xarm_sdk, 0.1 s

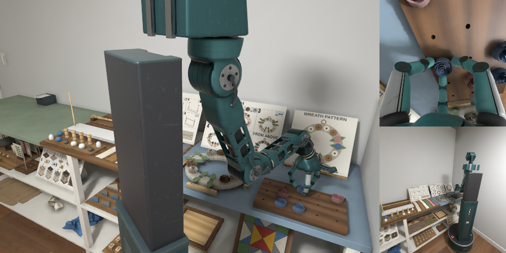R 550 -7 906, 0 0 -100, -96 27 0, 42, tips 0 -29 152, 25 15 152, -26 15 152. Base. Camera -314 -512 1535, 49 79 -38, 85 -53 0
arm.set_servo_cartesian([549.8, -6.7, 905.7, -180.0, -0.2, -105.7])
arm.set_gripper_position(241)
arm.move_thumb(0.0, -28.9, 151.9)
arm.move_index(25.5, 14.7, 152.1)
arm.move_middle(-25.5, 14.7, 151.8)
base.move(0.0, 0.0, 0.0)

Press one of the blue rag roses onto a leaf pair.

arm.set_servo_cartesian([549.8, -6.7, 910.7, -180.0, -0.2, -105.7])
arm.set_gripper_position(132)
arm.move_thumb(0.0, -1.5, 138.8)
arm.move_index(-7.0, -4.1, 131.4)
arm.move_middle(6.8, -4.0, 131.8)
